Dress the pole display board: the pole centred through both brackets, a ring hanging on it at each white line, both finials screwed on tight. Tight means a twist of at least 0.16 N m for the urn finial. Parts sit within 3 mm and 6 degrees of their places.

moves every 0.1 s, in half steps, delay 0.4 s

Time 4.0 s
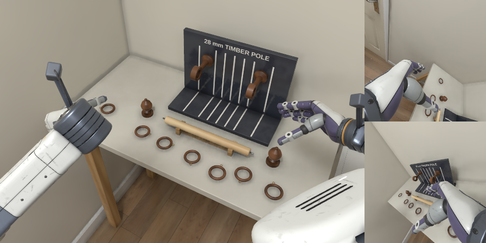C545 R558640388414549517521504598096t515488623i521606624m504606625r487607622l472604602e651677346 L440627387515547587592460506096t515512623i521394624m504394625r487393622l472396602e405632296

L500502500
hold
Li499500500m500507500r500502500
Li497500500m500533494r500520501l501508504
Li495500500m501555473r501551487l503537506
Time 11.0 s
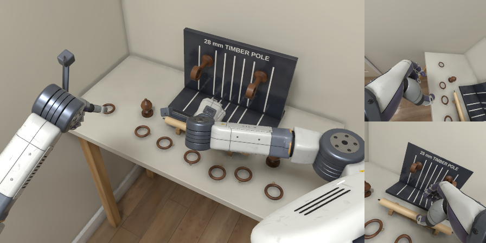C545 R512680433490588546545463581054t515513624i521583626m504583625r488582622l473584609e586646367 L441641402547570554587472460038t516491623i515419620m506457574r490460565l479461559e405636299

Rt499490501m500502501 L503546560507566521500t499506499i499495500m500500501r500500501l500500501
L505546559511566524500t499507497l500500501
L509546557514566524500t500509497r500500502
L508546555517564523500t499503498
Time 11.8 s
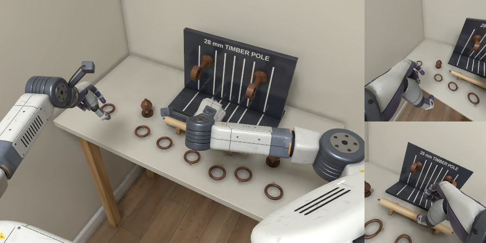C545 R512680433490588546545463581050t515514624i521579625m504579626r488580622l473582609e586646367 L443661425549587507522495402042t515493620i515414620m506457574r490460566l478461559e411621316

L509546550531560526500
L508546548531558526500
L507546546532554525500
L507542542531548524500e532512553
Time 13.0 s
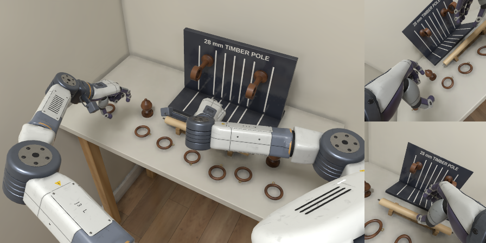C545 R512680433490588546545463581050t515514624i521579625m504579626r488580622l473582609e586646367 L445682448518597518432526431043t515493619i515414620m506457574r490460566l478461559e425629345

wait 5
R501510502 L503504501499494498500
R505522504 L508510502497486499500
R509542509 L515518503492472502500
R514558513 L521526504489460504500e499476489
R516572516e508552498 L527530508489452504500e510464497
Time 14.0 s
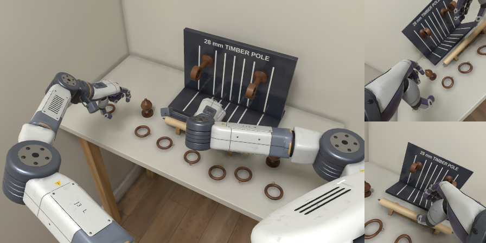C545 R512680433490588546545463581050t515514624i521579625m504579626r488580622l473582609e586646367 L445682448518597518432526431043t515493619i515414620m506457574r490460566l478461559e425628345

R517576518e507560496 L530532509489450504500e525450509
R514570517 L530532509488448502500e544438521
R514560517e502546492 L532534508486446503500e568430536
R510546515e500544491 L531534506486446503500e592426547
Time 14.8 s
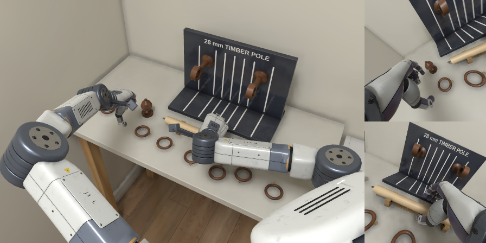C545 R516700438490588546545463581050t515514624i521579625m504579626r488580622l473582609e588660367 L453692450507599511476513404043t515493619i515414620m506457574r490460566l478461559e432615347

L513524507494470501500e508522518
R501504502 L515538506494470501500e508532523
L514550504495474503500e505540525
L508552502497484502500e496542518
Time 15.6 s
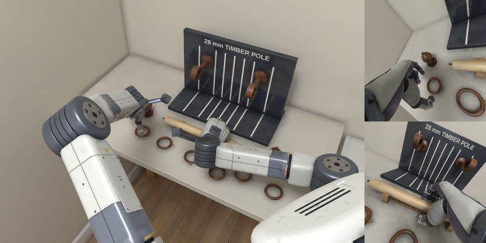C545 R518707440490588546545463581050t515514624i521579625m504579626r488580622l473582609e588666365 L460704451501600500524500403043t515493619i515414620m506457574r490460566l478461559e448613359

L500502500
hold
hold
Rt500511500i500491500m500490500r500490500l500491500 L500510500t500496495i500505492
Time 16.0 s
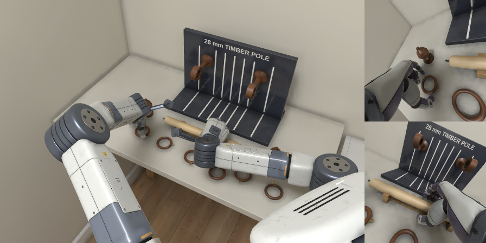C545 R518707440490588546545463581050t515514624i521579625m504579626r488580622l473582609e588666366 L460711452500600500527500404043t515493619i515414620m506457574r490460566l478461559e446619361

R498498501t500513500i500488500m500488500r500488500l500488500 L500518500t500495492e494514501
Rt500513500i500488500m500487500r500488500l500489500 L500520500t500495492i500504492e492518502
Rt500505500i500495500m500499499l500494500 L497516499t501496493i501503494e496510500
Rt501509498i500495499m500497499r500494500l500494500 L498512501t500497500i500503499l501500500
Rt503523492i500489496m500493497 L500508500t500490499i501509498m500500498r500500498l501500499
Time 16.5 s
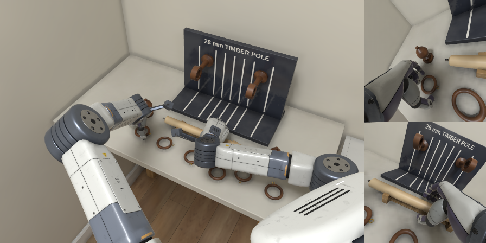C545 R518707440490588546545463581040t515519625i521574625m504574626r488575622l473577609e588666365 L460712452500600500527500404039t515491617i515418616m506457574r490460566l478461559e446620361

Rt504535485i499482494m500489497r500494498 L502506499t500499501i500501500m500499500r500501500l501500500
Rt504535484i499481493m500490496r501493497l500498500 Lt501496499i501503498m500500499r500500499l500500499
Rt504535484i499480493m501488496l500497499 L500502500m500500498r500500498l500500499
L500494500l500500498
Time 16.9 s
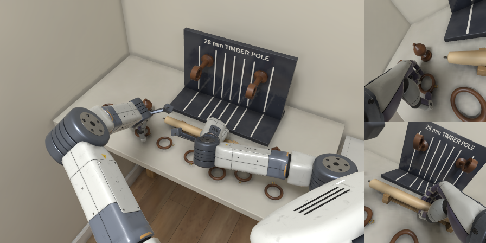C545 R517706440490588546545463581025t515527625i521567625m504568625r488566622l473568609e588665365 L460715452500600500527500404032t515486610i516421609m506457574r490460566l478461559e446622361

R500500500 L500478500m500500498
Rm500489496r500494498 L500466500i500504499m500500498r500499498
L500456500t500496499l500499499
L500456500t500495499i500505499m500500498r500499498l500499498
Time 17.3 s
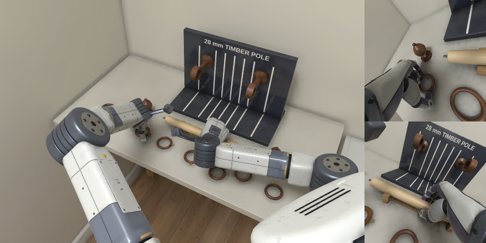C545 R517706440490588546545463581021t515530624i521566625m504566625r488565622l472565609e588665365 L460715452500600500527500404031t515485610i516422609m506456572r490460564l479461558e446622361

Rt504534485i500481494l501498500 L500472500m500500498r500499498
L500488500t500494499i501506499m500500497r500499498l501500498
Lt500493499i501507499r500499498
Rt503532486i498482494m501490497l500498500 Lt500492498i501508498m500499498r500500498l500499498
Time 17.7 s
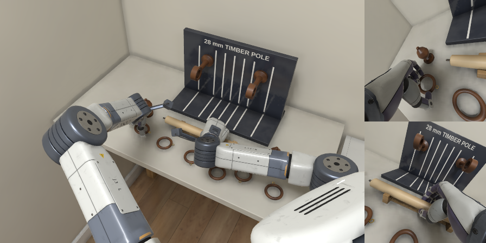C545 R517706440490588546545463581021t515529624i521566625m504566625r487565622l472565609e588665366 L460708452500600500527500404031t516485610i516422609m506456570r490459562l478460556e444618359

Rt502531487i498483494r501495498 Lt500491498m500499498r500500498
R499496498t502530488i499484495
R499490498t502529488 Lt500490498i501510497m500500498r500499498l500500499
R500476500
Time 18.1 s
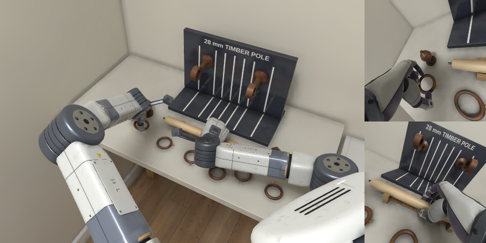C545 R517706440490588546545463581021t515529624i522565625m504566625r487565622l473565609e588665366 L460706452500600500527500404031t515485610i516422609m506456567r490458559l479460554e444617359

R500460500t502528489m500491497
R502430499i499485495r500496499
R502396499e506448510 Lt501489498m500500499r499499499l500499499
R518376492t501528489e526436513
R545380482e553434514
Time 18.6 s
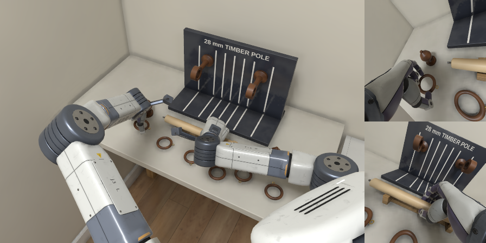C545 R517705440490588546545463581021t515529624i521566625m505566625r488565621l473565609e588665366 L460706452500600500527500404031t515485610i516422609m506455564r490457557l478459552e444617359

R581410473499500498500e586436512
R609444465e617450504
R626472460e636472493
R632488457e637490483
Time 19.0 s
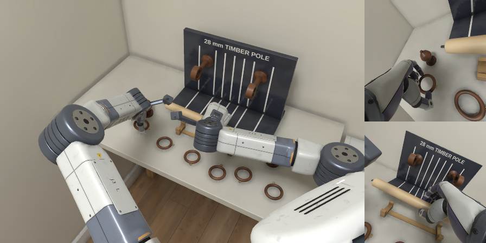C545 R519684439490588546545463581021t516529624i521566625m504565625r487564621l473564609e594653368 L460706452500600500527500404031t516485610i516422609m506455563r490457556l478458551e444617359

R632490457e635496471
R631490455e632498461
R632490454e630500451
R633490456t500528489i500484495m500491496e628498438
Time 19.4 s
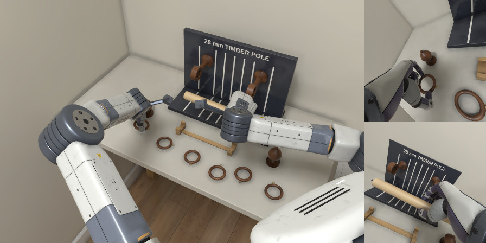C545 R541673431491588546545462581021t516529624i521566625m504565625r487564621l473564609e618646367 L460706452500600500527500404031t516485610i516422609m506455563r489457556l478458551e444617359

R633492463499498498500e624506427
R633492476e617510419
R618492503
R591494536
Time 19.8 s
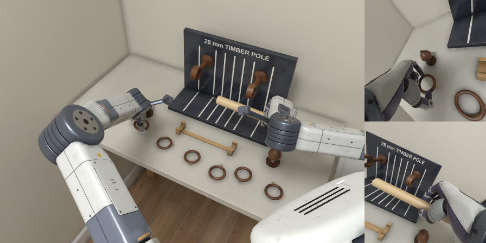C545 R566671422491588546545462581021t516529624i521566625m504565625r487564621l473564609e643646358 L460706452500600500527500404031t516485610i516422609m506455563r489457556l478458551e444617359

R557496553
R533500548t499529488r501496499
R516500530
hold
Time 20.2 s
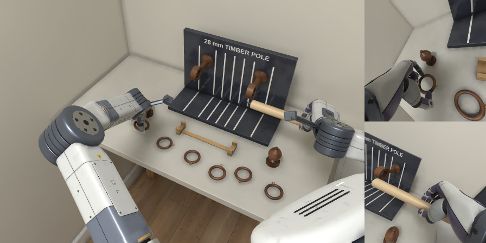C545 R591669420491588546544462581021t516529624i521566625m504565625r487564621l473564609e661647344 L460706452500600500527500404031t516485610i516422609m506455563r489457556l478458551e444618358

hold
hold
hold
R498500501
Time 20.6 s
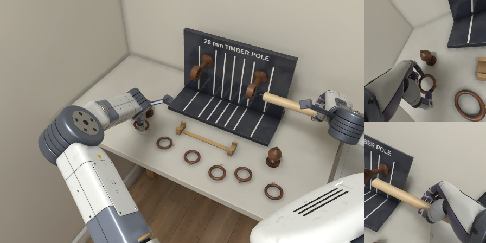C545 R597669427491589546544463582021t515529624i521566625m504565625r488564622l473564609e662648343 L460706452500600500527500404031t516485610i516422609m506455563r489457556l478458551e444618358

R495500503 L495500498 B500500498
R490500503 L488500495500498500500 B500500496
R484498504500498500500 L481500490500496500500 B500500493
R478498505500496500500 L474500487500496500500 B500500491
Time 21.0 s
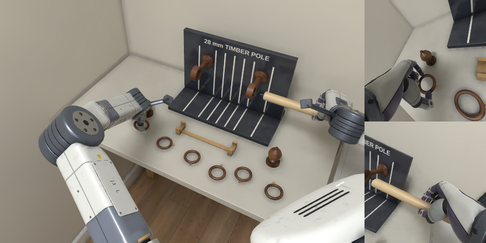C545 R597669428491588546544462582021t515529624i521566625m504565625r488564622l473564609e662648343 L460706452500600500527500404031t516485610i516422609m506455563r489457556l478458551e444618358

R473498508500494500500 L468500483500496500500 B500500488
R466500510500494500500e485494515 L464498481500494500500 B500500486
R463500511500492500500 L458500478500492500500e471498482 B500500484
R459498513500492500500 L453500478500492500500e469498476 B500500482
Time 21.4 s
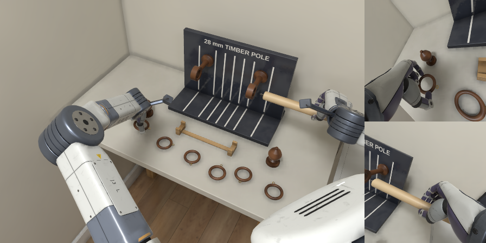C545 R597669428491588546544462581021t515529624i521566625m504565625r488564622l473564609e662648343 L460706452500600500527500404031t516485610i516422609m506455563r489457556l478458551e444618359

R455500514500492500500 L446502473500492500500 B500500479
R449496515500492500500 L443498472500492500500 B500500478
R447500516500490500500 L440500469500490500500 B500500477
R445500517501490502500 L437500469500490500500 B500500476
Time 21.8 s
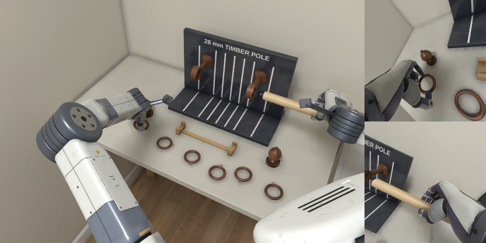C545 R597669428491588546544462582021t515529624i521566625m504565625r488564622l473564609e661647341 L460706451500600500527500404031t516485610i516422609m506455563r489457556l478458551e442617359

R445500517501490502500e471496525 L437500469500490500500 B500500476
R443498518500490500500 L436500467500490500500 B500500475
R445496517502490499500 L437498469500490500500 B500500476
R444498515500490500500t498529488i499483494m501490496l501498500 L437500469500490500500 B500500476
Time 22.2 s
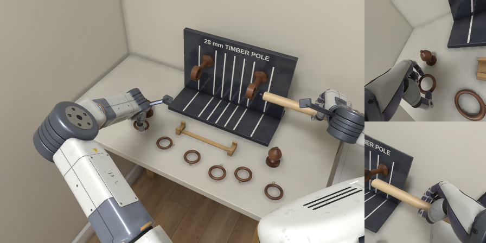C545 R597669428491589545544463582021t515529624i521566625m504565625r488564622l473564609e660648339 L460706452500600500527500404031t516485610i516422609m506455563r489457556l478458551e441616360

R444500515500490500500 L439500468498490501500 B500500477
R449500515500490500500 L442500470500490500500 B500500477
R453500515500490500500e473494522 L447500475500492500500 B500500479
R458498514500492500500t500531487 L450500475500492500500 B500500481
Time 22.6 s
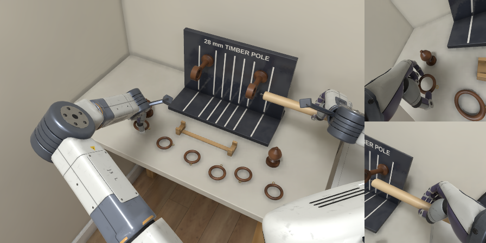C545 R597669428491588546544462581021t515529624i521566625m504565625r488564622l473564609e659647337 L460706452501600500527500404031t516485610i516422609m506455563r489457556l478458551e439617360

R461498512500492500500 L455500477500492500500 B500500483
R466498510500494500500i499483494 L462500480500494500500 B500500485
R473500508501496502500 L468500483500494500500t500489497i502510498 B500500487
R476498506501496502500 L473500488 B500500490
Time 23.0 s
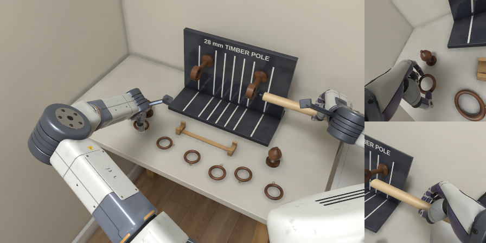C545 R597669428491589546544463582021t515529624i521565625m504565625r488564622l473564610e656647335 L460706452501600500527500404031t516485610i516422609m506455563r489457556l478458551e437619360

R482500505500496500500 L479500491500496500500 B500500492
R489498504 L487500493 B500500495
hold
hold
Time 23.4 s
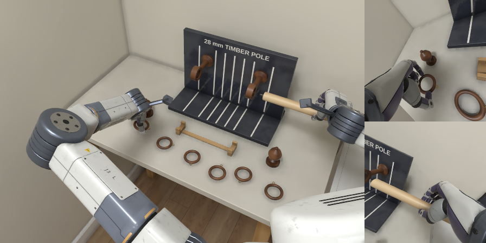C545 R597669428491588546544463581021t515529624i521565625m504565625r488564622l473564609e656647333 L460706452500600500527500404031t516485610i516422609m506455563r489457556l478458551e436621360

hold
R497500502501498502500 L500500500
R491500505501496502500
R483500511502496503500
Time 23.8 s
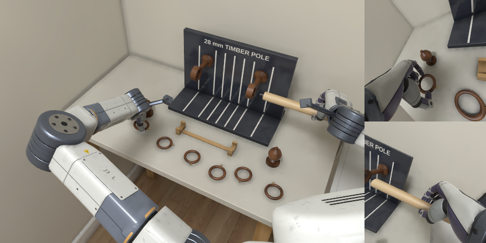C545 R597669428491589546544463582021t515529624i521565625m504565625r488564622l473564609e655647333 L460706452500600500527500404031t515485610i517422609m506455563r489457556l478458551e435622359

R477500513502496503500
R479500512
R486500508
R493498504
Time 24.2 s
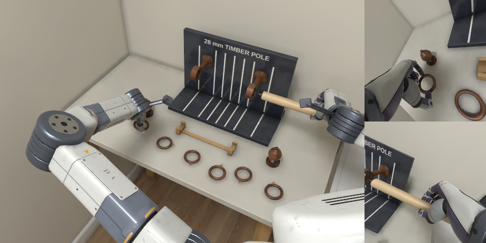C545 R595669429489588546543463582021t515529624i521565625m504565625r488564622l473564609e654648333 L460706452500600500527500404031t515485610i517422609m506455563r489457556l478458551e435622359

hold
hold
hold
hold
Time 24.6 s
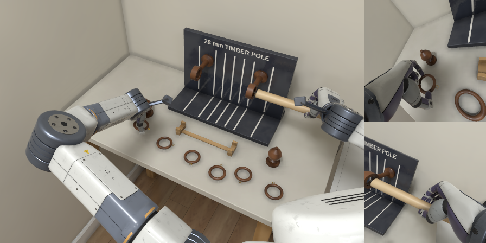C545 R592669431487588546542463583021t515529624i521565625m504565625r488564622l473564609e652648335 L460706452500600500527500404031t515485610i517422609m506455563r489457556l478458551e435622359

hold
R498500501
R497500502
R493500504
R491498505
R490498506
R490498506
R489498504
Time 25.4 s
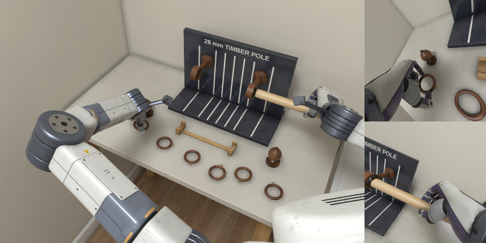C545 R592669431487588546543463582021t515529624i521565625m504565625r488564622l473564609e651648336 L460706452500600500527500404031t515485610i517422609m506455563r489457556l478458551e435622359

R491500505
R491500505 Lt501489497
R490500506
R489498504
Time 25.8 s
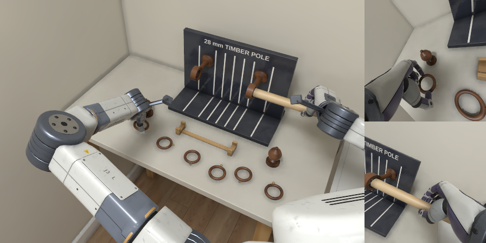C545 R590669432487588546543463582021t515529624i521565625m504565625r488564622l473564609e650648337 L460706452500600500527500404031t515485610i517422609m506455563r489457556l478458551e435622359

R489498504
R491498505
R491498505
R491498505
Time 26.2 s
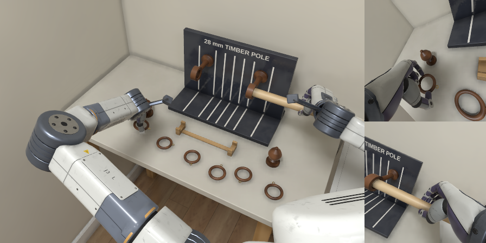C545 R588669433487588546543463582021t515529624i521565625m504565625r488564622l473564610e648648338 L460706452500600500527500404031t516484609i517422610m506455563r489457556l478458551e435622359

R490498503
Rl500498499e493492504 Li501511497
R497500502
R500500500
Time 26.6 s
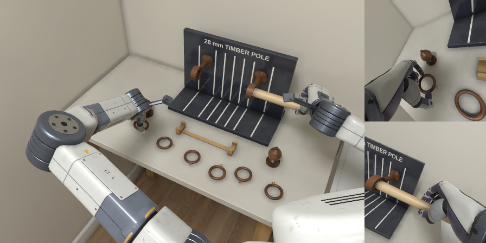C545 R586669434487588546543463582021t515529624i521565625m504565625r488564622l473564610e646648339 L460706452500600500527500404031t516484609i517422610m506455563r489457556l478458551e435622359

hold
hold
hold
hold
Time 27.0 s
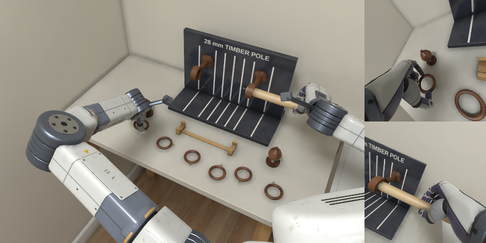C545 R585669435487588546543463582021t515529624i521565625m504565625r488564622l473564609e645648340 L460706452500600500527500404031t516484609i516422610m506455563r489457556l478458551e435622359

Le488522495
Le478542489
Le474552487
Le480544488
Le483542491
Le486540492
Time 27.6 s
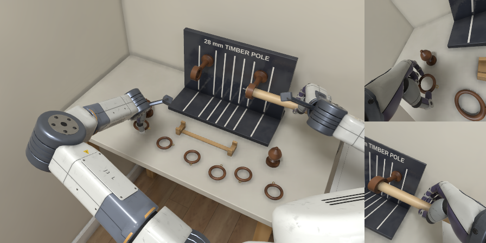C545 R585669435487588546543463582021t515529624i521565625m504565625r488564622l473564609e645648340 L460706452500600500527500404031t516484609i516422610m506455563r489457556l478458551e433626358

Le489534492
Le493528495
Le493528495
hold
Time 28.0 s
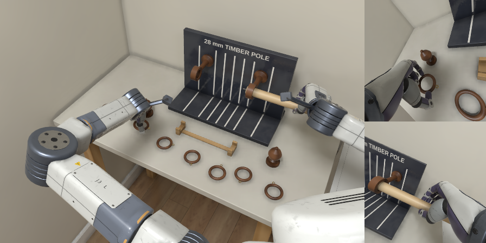C545 R585669435487588546543463582021t515529624i521565625m504565625r488564622l473564609e645648340 L460706452500600500527500404031t516484609i516422610m506455563r489457556l478458551e429634356

Le496516497
hold
hold
L500498500
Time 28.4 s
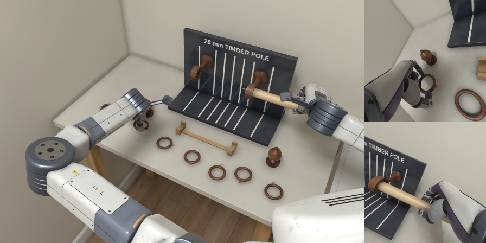C545 R585669435487588546543463582021t515529624i521565625m504565625r488564622l473564609e645648340 L460706452500600500527500404031t516484609i516422610m506455563r489457556l478458551e428638356

hold
hold
L500482500497498490500
L500460500491498480500
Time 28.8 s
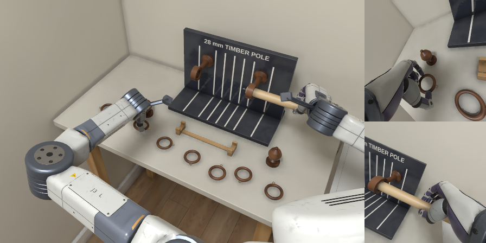C545 R585669435487588546543463582021t515529624i521565625m504565625r488564622l473564609e645648340 L460706452500600500527500404031t516484609i516422610m506455563r489457556l478458551e428641355

L512432500484496463500e500480496
L532414496477494446500e506464503
L569420492476492436500e512458509
R500500500 L602440487474492432500
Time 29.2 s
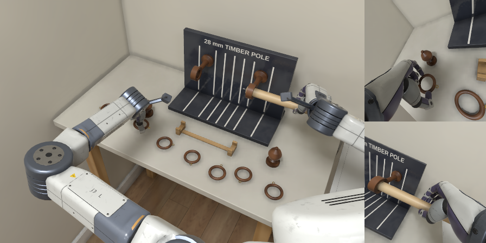C545 R585669435487588546542463582021t515529624i521565625m504565625r488564622l473564609e645648340 L460703451507600497528496404031t516484609i516422610m506455563r489457556l478458551e427640355

L619462484473492435500
L625468483473494435500e521484525
L627470482473492435500e519488522
L626472480474492437500
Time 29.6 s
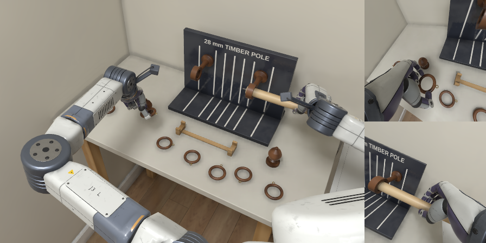C545 R585669435487588546543463582021t515529624i521565625m504565625r488564622l473564609e645648340 L470689450540590485526473407031t516484609i516422610m506455563r489457556l478458551e428635355

L630474478473492435500
L631474480475492434500
L633476484475492434500
L625478486476492440500
